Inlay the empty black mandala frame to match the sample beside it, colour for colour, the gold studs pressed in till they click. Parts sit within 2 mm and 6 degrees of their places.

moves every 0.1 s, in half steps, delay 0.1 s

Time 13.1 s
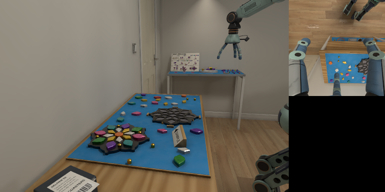C515 R646524589499600500433500426142t500418647i571541647m429541647e693440519

hold
B503500504
B511500515
B522500530
B533500544
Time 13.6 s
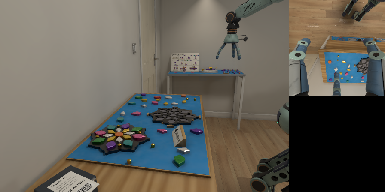C515 R640524589499600501437500423142t500418647i571541647m429541647e689440522

B542500556
B547501564
B551501569
B551502570
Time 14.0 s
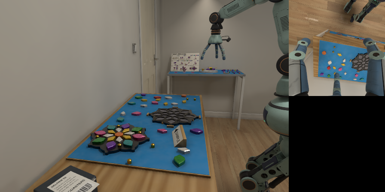C515 R613524589499600500450500413142t500418647i571541647m429541647e676440529

B551502570
B548501566
B542501557
B534501547
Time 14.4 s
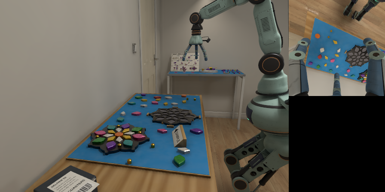C515 R580524582499600500469500405142t500418647i571541647m429541647e654440536

B524500534
B513500520
hold
hold
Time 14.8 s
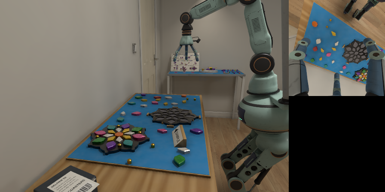C515 R567524576500600500478500402142t500418647i571541647m429541647e642440538

hold
hold
hold
hold
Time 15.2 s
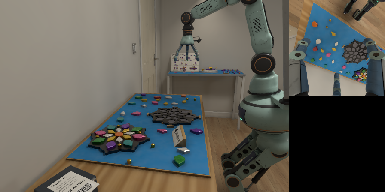C515 R568524576499600500478500403142t500418647i571541647m429541647e643440538

hold
R501500501t500503500i497498500m503498500
R500500506t500512500i490494500m510494500
R500500511i490494500m510494500
R501500518t500510499i491495499m509495499
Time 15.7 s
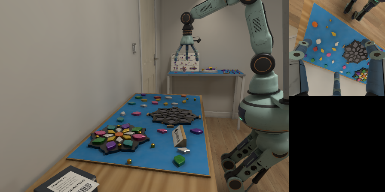C515 R568524577499600500478500403132t500426647i564537647m436537647e643440538

R504500527t500507499i491495499m509495499
R506500531t500506500i490495500m510495500
R504500533t500505500i489494500m511494500
R504500533t500506500i489494500m511494500
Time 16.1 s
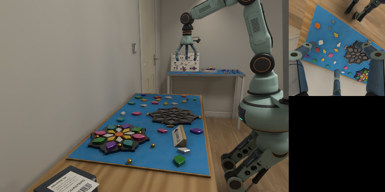C515 R568524583499600500478500403109t500435646i553531647m447531647e641440540

R506502534t500507500i490494500m510494500
R506504534t500508500i490494500m510494500
R504514533t500509500i490494500m510494500
R504528533t500509500i490494500m510494500
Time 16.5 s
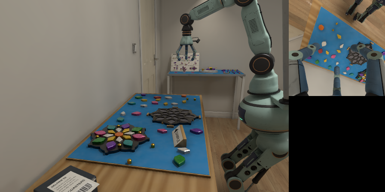C515 R569525590499600500478500403084t500444646i541524647m459524647e639441542

R504546533t500509500i490494500m510494500
R506560534t500511500i490494500m510494500
R504570533t500512500i496497500m504497500
R504572533t500512500i496498500m504498500
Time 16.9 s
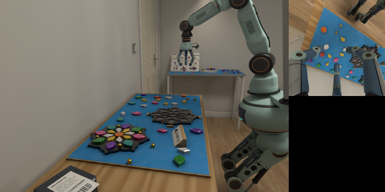C515 R570536598499600500478500403058t500456646i529517647m471517647e635443547

R506572531t500511500i498499500m502499500
R507574533t500502500i494497499m506497499
R506570534t500504500i499499500m501499500
R504572533i497498499m503498499
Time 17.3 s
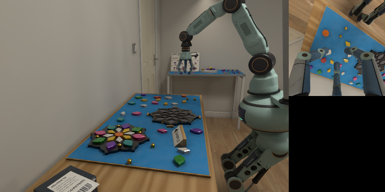C515 R571552605499600500478500403046t500466647i525515646m475515646e629447554

R504574533t500507499i494496498m506496498
R506572531t500501500i501501500m499501500
R507574533i503502501m497502501
R506572534501500499500
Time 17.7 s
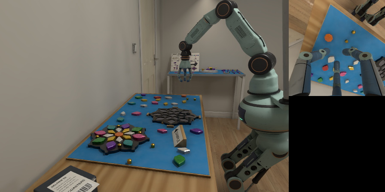C515 R572569613499600500478500403039t500470646i523513645m477513645e622454562

R504572533
R504570530
R504564524
R503554517
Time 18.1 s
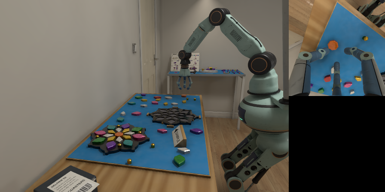C515 R573585620500600500478500403045t500469646i526515647m474515647e616462571

R501536510
R501516504
R501504501
hold
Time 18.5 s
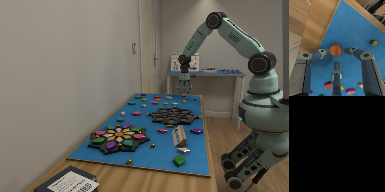C515 R574591622500600500478500403045t500469646i526515647m474515647e613467575

hold
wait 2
R499508501500506500500
R497516503500510500500
R496522504500512500500
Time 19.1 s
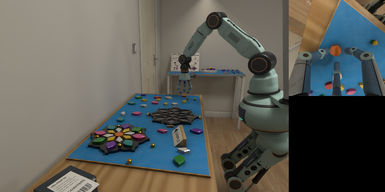C515 R574592622500600500476500403045t500469646i526515647m474515647e613468576

R496526504499510501500
R497524503499506501500
R501518501
R500510500
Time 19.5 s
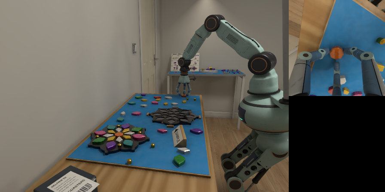C515 R573597623500600500469500405045t500469646i526515647m474515647e611471578

hold
hold
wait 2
Rt500505500i496498500m504498500
hold
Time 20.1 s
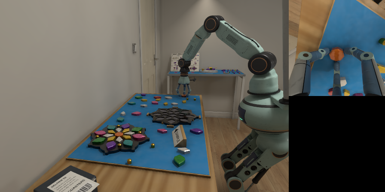C515 R573598623500600500469500405045t500469646i526515647m474515647e611472578

Ri496497500m504497500
Rt500505500i496497500m504497500
Rt500501500i499499500m501500500
Rt500502499i497498499m503499499
R500496500
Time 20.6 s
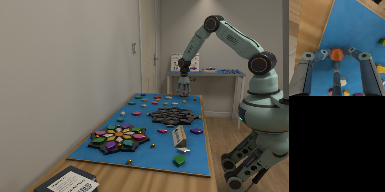C515 R573598623500600500469500405037t500473647i523514647m477513647e611472578

R500490500
R499472496m502498499
R496452487500502500500
R490446465
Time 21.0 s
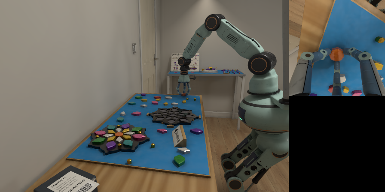C515 R572594622499600500469500405037t500473646i523513647m477513647e612470577

R481456439501504499500
R471472415500508497500
R464488397499508499500
R461498388499508501500
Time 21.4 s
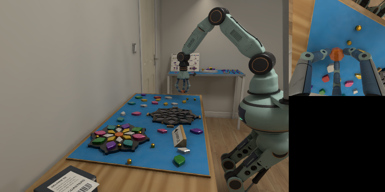C515 R568585607500600500465501406037t500473646i523513647m477513647e613462567

R463498387499510501500
R464498388500510500500
R463500387500508500500
R463502387497508500500
